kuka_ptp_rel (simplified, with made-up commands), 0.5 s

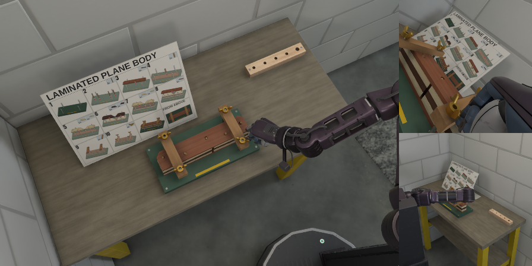R joints 80 118 -114 128 6 -46 103, 292 -512 128, 26 -16 -95, 66 -69 30, 0, tips 18 37 68, 15 39 104, 5 36 63, -9 34 55, -19 33 51. Torso joints 721. Base. Camera 529 -175 1177, -8 -34 -94, -98 19 1

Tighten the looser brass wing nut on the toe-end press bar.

PTP_REL {A1 0.45, A2 -1.79, A3 -0.31, A4 1.09, A5 0.06, A6 -2.77, A7 0.68}
GRIP(0.6)
